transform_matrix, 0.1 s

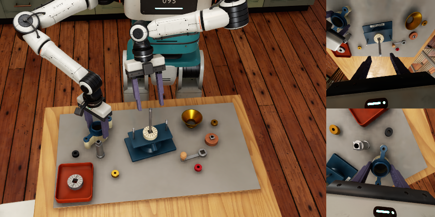R 397 -274 53, 0 0 -100, -62 -79 0, 68. L 440 -71 250, 42 12 -90, -29 96 0, 69. Base. Camera 1342 -95 1254, -66 5 -75, 4 100 3
right matrix: 0.787 -0.617 -0.004 0.397 -0.617 -0.787 -0.001 -0.274 -0.003 0.003 -1.000 0.053; gripper: 0.068
left matrix: -0.860 -0.294 0.416 0.440 -0.267 0.956 0.125 -0.071 -0.435 -0.004 -0.901 0.250; gripper: 0.069
base: 0.000 0.000 0.000

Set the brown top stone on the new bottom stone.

right matrix: 0.787 -0.617 -0.001 0.398 -0.617 -0.787 0.001 -0.274 -0.001 0.000 -1.000 0.064; gripper: 0.058
left matrix: -0.853 -0.328 0.407 0.440 -0.296 0.945 0.140 -0.069 -0.431 -0.001 -0.903 0.278; gripper: 0.031
